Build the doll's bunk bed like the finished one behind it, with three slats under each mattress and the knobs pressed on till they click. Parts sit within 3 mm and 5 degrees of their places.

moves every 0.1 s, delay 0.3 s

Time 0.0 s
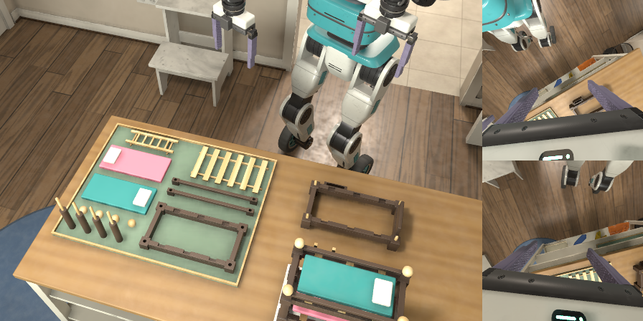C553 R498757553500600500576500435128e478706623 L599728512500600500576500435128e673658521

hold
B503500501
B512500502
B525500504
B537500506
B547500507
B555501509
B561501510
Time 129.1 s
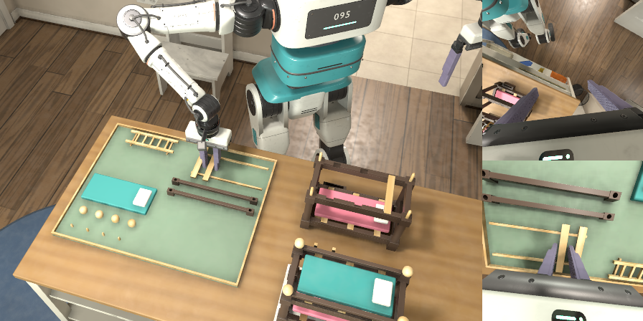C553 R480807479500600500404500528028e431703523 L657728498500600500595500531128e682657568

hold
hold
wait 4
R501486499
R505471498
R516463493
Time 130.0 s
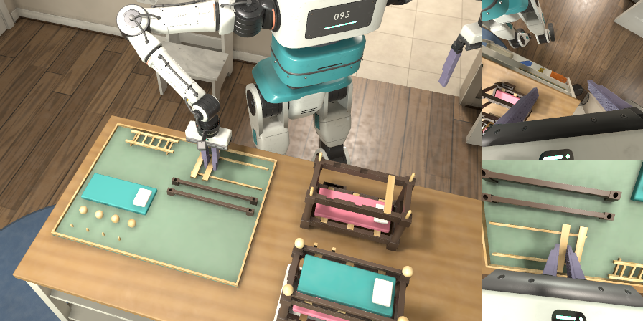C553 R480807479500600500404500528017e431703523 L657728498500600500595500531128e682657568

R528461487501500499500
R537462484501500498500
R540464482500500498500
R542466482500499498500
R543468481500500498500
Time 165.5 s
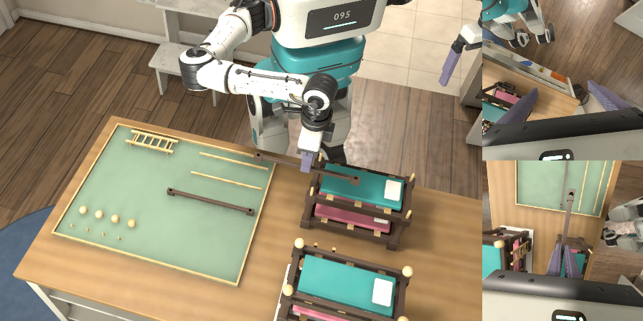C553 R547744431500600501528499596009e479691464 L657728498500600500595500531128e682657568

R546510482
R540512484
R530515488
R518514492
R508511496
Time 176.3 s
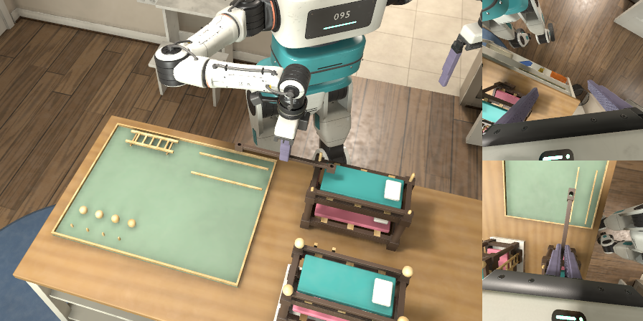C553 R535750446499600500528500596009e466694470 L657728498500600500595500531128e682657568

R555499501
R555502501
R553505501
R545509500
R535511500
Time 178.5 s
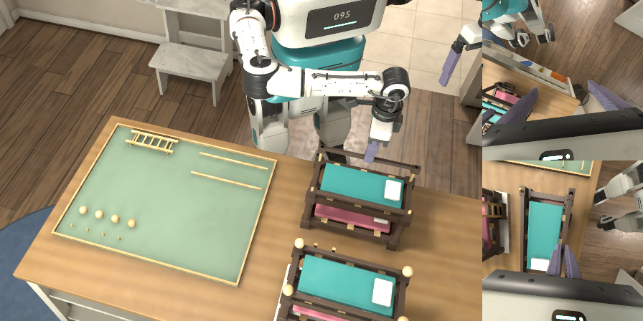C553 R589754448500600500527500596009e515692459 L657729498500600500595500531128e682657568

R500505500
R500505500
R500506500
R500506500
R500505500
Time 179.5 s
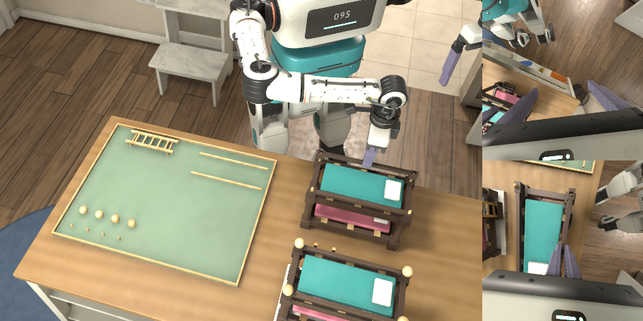C553 R589760448500600500527500596009e515695458 L657728498500600500595500531128e682657568

R500505500
hold
hold
hold
R500500500501500500510
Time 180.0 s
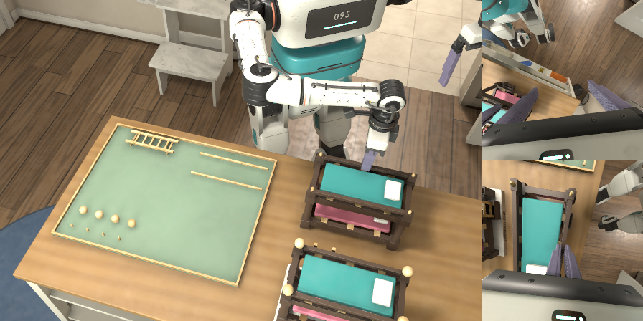C553 R589763448500600500527500596009e515697458 L657728498500600500595500531128e682657568

R500500500501500500509
R500500500500500500500
hold
hold
hold
hold
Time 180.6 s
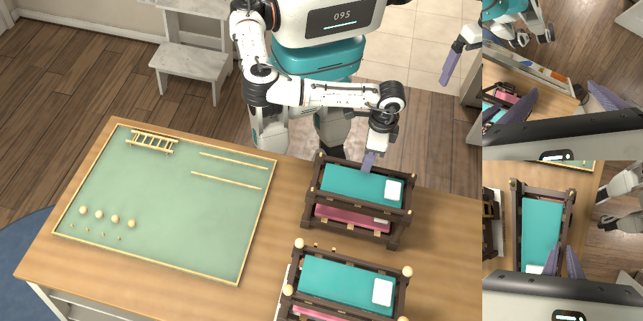C553 R589764448500600501527499596019e515697458 L657728498500600500595500531128e682657568

hold
R494488499500502500500
R485477498500505499500e483485501
R468478496499511498500
R454486495499516497518
R447494493499519497500
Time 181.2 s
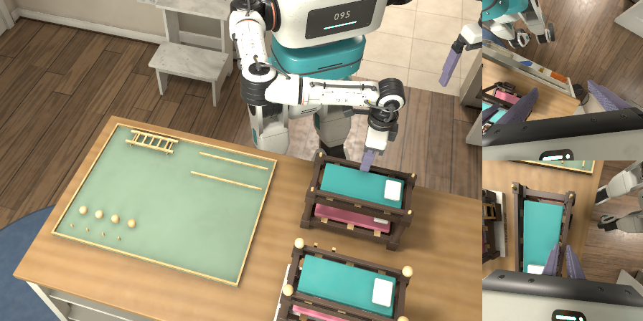C553 R587760447500600500529500596018e514696458 L657729498500600500595500531128e682657568

R445499493499519497500
R445504493499519498500
R445508493498519498500e448505519
R446510493498518498500e450505523
R446510493498518498500e453508526
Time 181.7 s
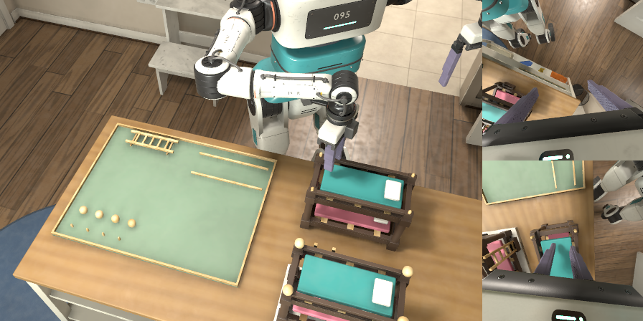C553 R564755444505600497555500584036e487694461 L657728498500600500595500531128e682657568

R446512493498518499500e455510529
R446513492498519499500e460508531
R446513492498519499500
R447513493497518499500
R446515493497518499500
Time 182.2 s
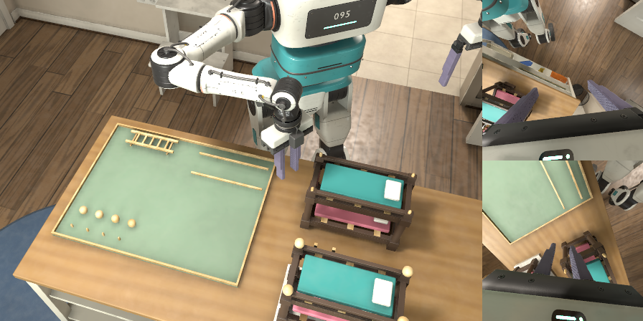C553 R532761440508599490582499557036e460698474 L657728498500600500595500531128e682656568

R446515492497518499500
R446515492497518500500
R446516493497518500500
R446517493497518500500
R446516493496518501500
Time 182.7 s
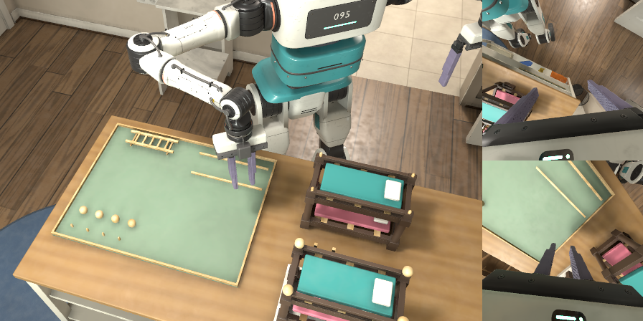C553 R502769435506598483597499526036e442703493 L657728498500600500595500531128e682657568

R446517493496518501500
R446517493497518501500
R446517493497518501500
R446518493496518501500
R446519494496518501500e498502512
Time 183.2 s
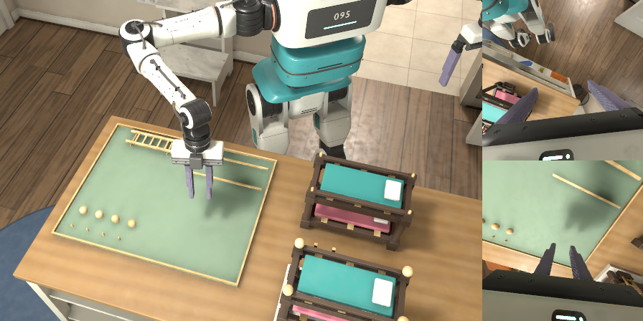C553 R473778431498597476600500492036e434706509 L657728498500600500595500531128e682657568

R446518494497518501500e498504507 Le500502500
R447518494497518502500
R448518494497517502500
R455517495498515502500
R464513496498512502500
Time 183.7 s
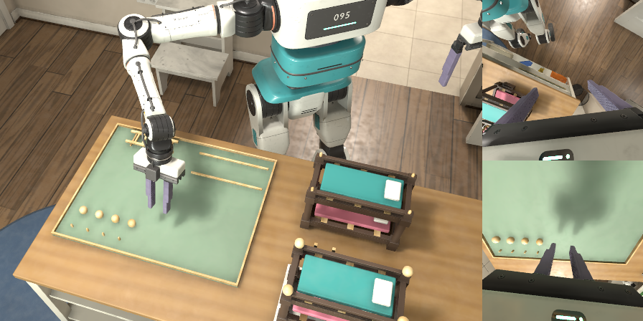C553 R443788428488596473591499459036e432707516 L657728498500600500595500531128e682657568

R477509497498508502500
R488505499499504501500
R496501499
R499500500
hold
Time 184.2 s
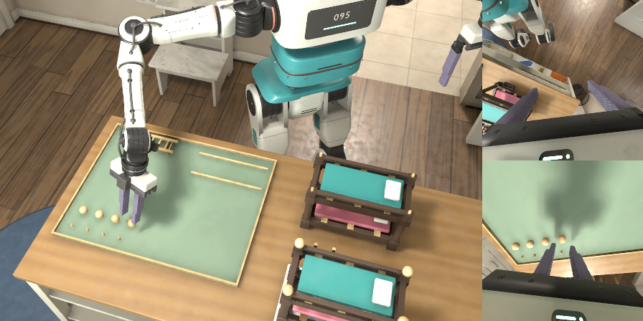C553 R424795425479594473580500440036e432707514 L657728498500600500595500531128e682657568

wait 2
R500509500
R500517501
R500520500
R501518500
R501513500
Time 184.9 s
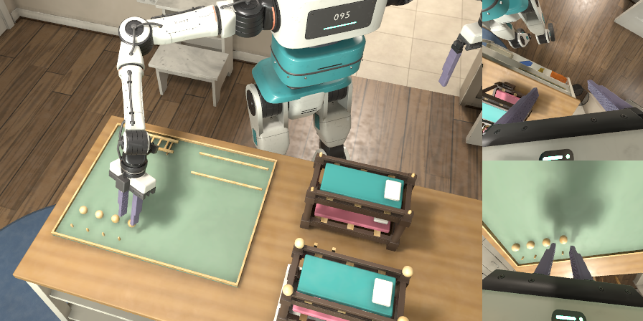C553 R423797425479594473580500439036e433707514 L657728498500600500595500531128e682657568

R500509501
R500504500
R500502500
hold
R500500500500500500474
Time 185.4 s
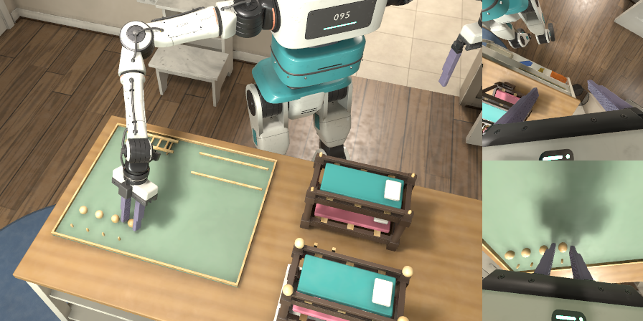C553 R423805426479594473580500439036e434707511 L657728498500600500595500531128e682657568

hold
hold
hold
hold
hold
hold
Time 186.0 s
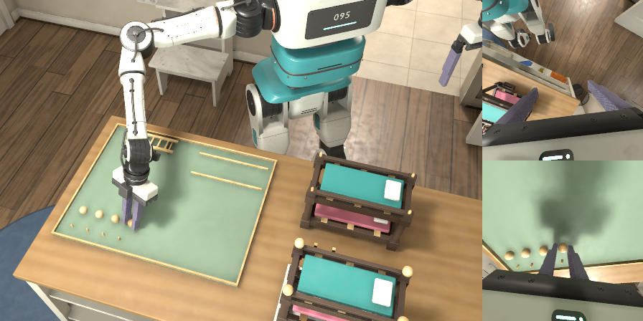C553 R423805426479594473580500439022e434707510 L657728498500600500595500531128e682657568

hold
R500486500
R503472500
R518466498500497500500
R535469496500493500500
R547474494500490500500
R552478495500489500500
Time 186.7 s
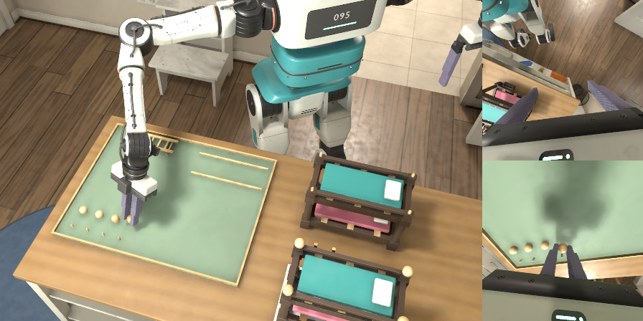C553 R424799426479594473580500439022e433707513 L657728498500600500595500531128e682657568

R554481495500489500500
R554482494501489500500
R555482493501489499500
R555482494500489499500
R554483495500488500500
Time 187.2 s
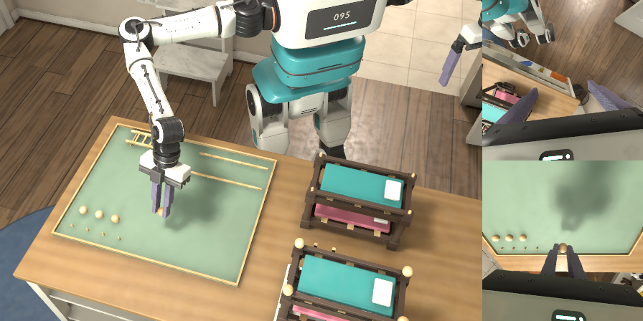C553 R451784423484594469590500456022e433706513 L657728498500600500595500531128e682657568

R554484495500488500500e511495475 Le501500500
R555484494500489500500e513492472
R557482493500489499500e515493470
R556485495501488500500
R555486495500488500500
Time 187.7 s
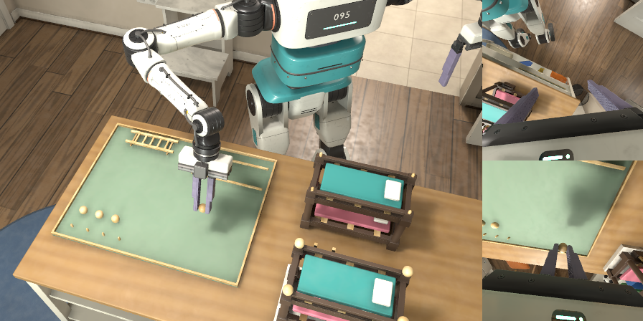C553 R480775420491594466597500476022e437706501 L657728498500600500595500531128e682657568

R555485495500489499500
R555485495500489499500
R556485494500489499500e530490470
R555486495500488500500
R555486495500488500500
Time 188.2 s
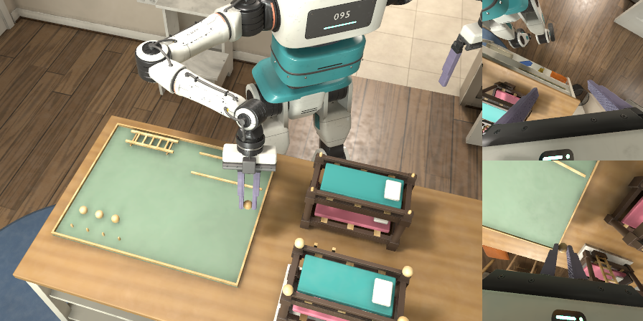C553 R511767417499594466600500497022e448703484 L657728498500600500595500531128e682657568

R556487495500489500500
R556487495499489499500
R556487495499488499500e538491481
R556488495500488499500e541489483
R556488495500488500500
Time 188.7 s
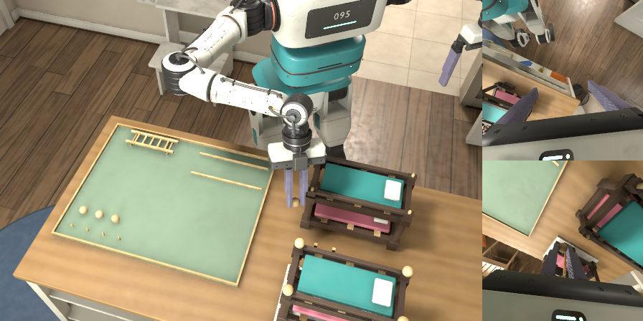C553 R541759415506594467598500518022e467698469 L657728498500600500595500531128e682657568

R556490495499488500500
R556490495499489499500
R556491495500489499500
R557493495500488500500
R557496495499488500500e551499500
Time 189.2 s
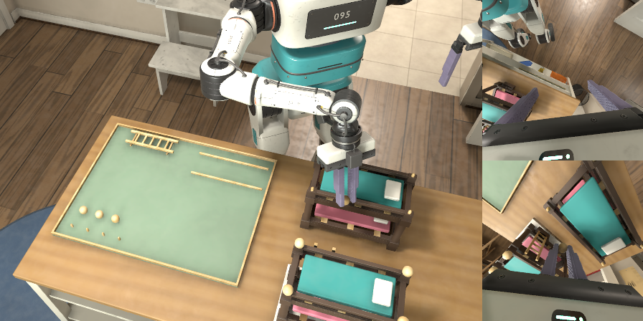C553 R572753412513594469592500540022e490694460 L657728498500600500595500531128e682657568

R555498495499489499500e549499504
R547502496499490499500
R537507496499492499500
R523510497499495499500
R511510498
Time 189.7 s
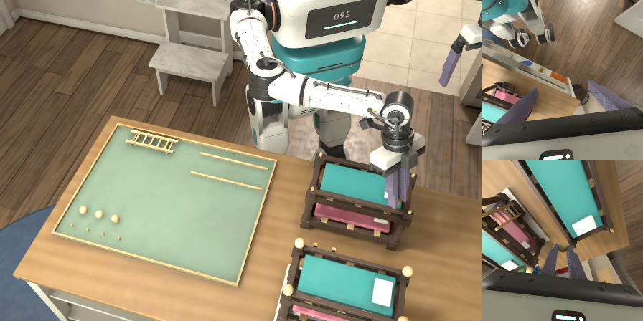C553 R602750410520594473581500558022e519694459 L657728498500600500595500531128e682657568

R503506499
R501503499
hold
hold
hold
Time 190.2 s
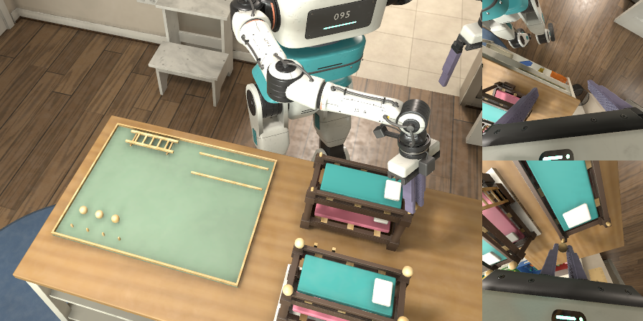C553 R611754409522594474577500563022e530697461 L657728498500600500595500531128e682657568

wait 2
R499501500
R499503500
R500506500
R500506500
R500505501
R500504500
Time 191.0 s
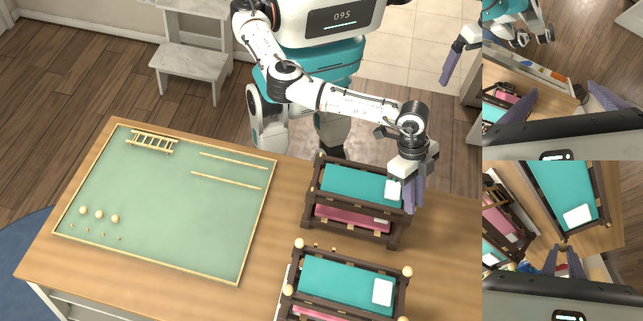C553 R611756409522594474577500563022e529697461 L657728498500600500595500531128e682657568

R500505500
R500506500
R500506500
R500505500
R500505500
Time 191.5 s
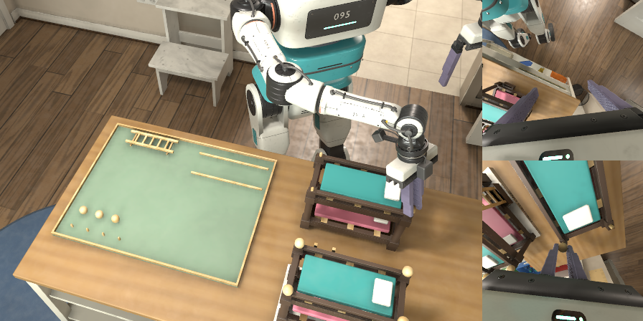C553 R611759409522594474577500563022e529699461 L657728498500600500595500531128e682657568

R500506500
R500508500
R500510500
R499512500
R499514500
